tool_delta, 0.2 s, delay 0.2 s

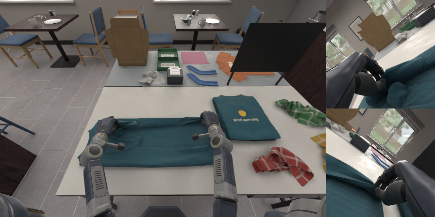R 230 628 480, 0 82 57, 0 -57 82, 0, tips 16 42 122, 21 57 125, 4 56 124, -12 51 121, -27 53 109. L -259 612 425, 0 82 57, 0 57 -82, 1, tips 16 -44 122, 21 -60 125, 4 -60 124, -12 -55 122, -28 -57 109. Base. Head 0 48. Camera 1469, 0 74 67, 100 0 0

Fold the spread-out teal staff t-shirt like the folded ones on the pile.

R500484491t500510496i499490497m500497499r500500500l500500500 L501518493500500500499t501492497i499509497m500502499r500500500l500500500 B500500500
